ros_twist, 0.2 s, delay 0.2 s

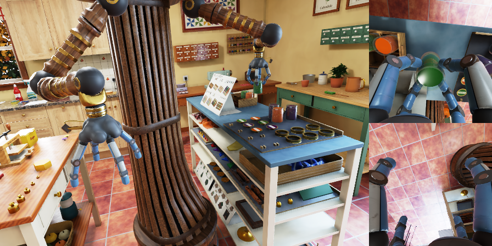R 376 -507 155, 0 0 -100, 0 100 0, 195, tips 0 -110 179, 109 0 179, 0 109 179, -109 0 179. L 193 761 213, 0 0 -100, 93 36 0, 60, tips 0 40 178, 41 0 179, 0 -40 178, -39 0 178. Base. Camera 1030 -732 505, -71 62 -33, 68 73 -9

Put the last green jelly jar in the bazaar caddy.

right_twist: {linear: {x: 0.000, y: 0.002, z: 0.001}, angular: {x: 0.00, y: 0.00, z: 0.00}}
right_gripper: {position: 0.195}
right_thumb: {thumb_x: 0.000, thumb_y: 0.000, thumb_z: 0.000}
right_index: {index_x: 0.000, index_y: 0.000, index_z: 0.000}
right_middle: {middle_x: 0.000, middle_y: 0.000, middle_z: 0.000}
right_ring: {ring_x: 0.000, ring_y: 0.000, ring_z: 0.000}
left_twist: {linear: {x: -0.264, y: 0.084, z: 0.000}, angular: {x: 0.02, y: 0.00, z: -0.09}}
left_gripper: {position: 0.045}
left_thumb: {thumb_x: 0.000, thumb_y: 0.000, thumb_z: 0.000}
left_index: {index_x: 0.000, index_y: 0.000, index_z: 0.000}
left_middle: {middle_x: 0.000, middle_y: 0.000, middle_z: 0.000}
left_ring: {ring_x: 0.000, ring_y: 0.000, ring_z: 0.000}
cmd_vel: {linear: {x: 0.000, y: 0.000}, angular: {z: 0.00}}
